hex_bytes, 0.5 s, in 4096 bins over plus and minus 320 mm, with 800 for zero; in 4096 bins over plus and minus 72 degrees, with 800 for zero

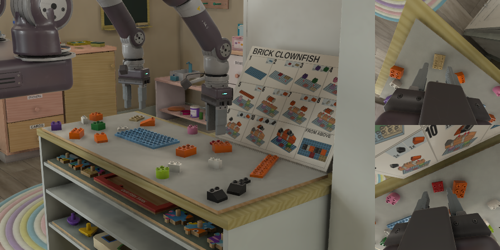R 76 415 1552, -1 100 0, 42 0 -91, 45. L -179 411 1854, 0 100 0, 89 0 -45, 45. Base. Camera 472, 0 25 97, 100 1 0

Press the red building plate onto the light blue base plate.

80480788E800800800842800800800800800800841800800800
